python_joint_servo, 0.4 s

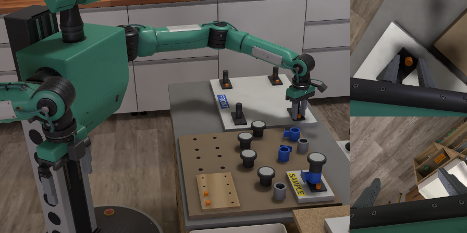R joints 8 110 7 110 114 -97 21, 424 -511 332, 0 0 -100, 0 100 0, 110. L joints 81 54 -89 66 -92 81 -17, 684 506 40, 0 0 -100, -48 -88 0, 33. Torso joints 548. Base. Camera 1037 -1128 942, -42 77 -48, 89 46 -5
right.servo_j([0.136, 1.927, 0.119, 1.912, 1.994, -1.685, 0.363])
right.gripper.move(0.110)
left.servo_j([1.407, 0.941, -1.561, 1.144, -1.608, 1.415, -0.297])
left.gripper.move(0.033)
torso.move(0.548)
base.move(0.000, 0.000, 0.000)

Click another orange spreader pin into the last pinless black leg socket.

right.servo_j([0.136, 1.925, 0.118, 1.913, 1.992, -1.684, 0.363])
left.servo_j([1.433, 0.945, -1.555, 1.158, -1.606, 1.450, -0.290])
left.gripper.move(0.034)
